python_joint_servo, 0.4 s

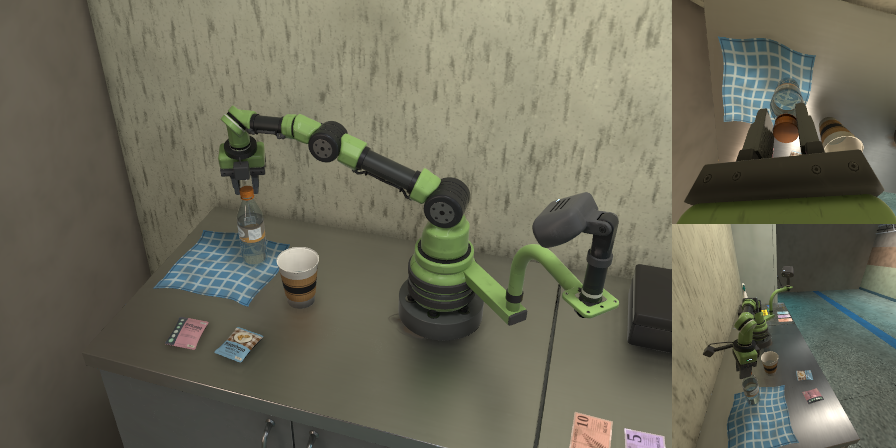R joints 47 64 29 -41 99 37, 289 -360 1079, -8 -19 -98, -92 39 0, 29. Camera 649 939 1867, -33 -76 -56, -90 42 -3
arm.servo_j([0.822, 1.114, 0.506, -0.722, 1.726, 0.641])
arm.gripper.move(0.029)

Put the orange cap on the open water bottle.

arm.servo_j([0.861, 0.854, 1.032, -0.537, 1.313, 0.510])
arm.gripper.move(0.020)
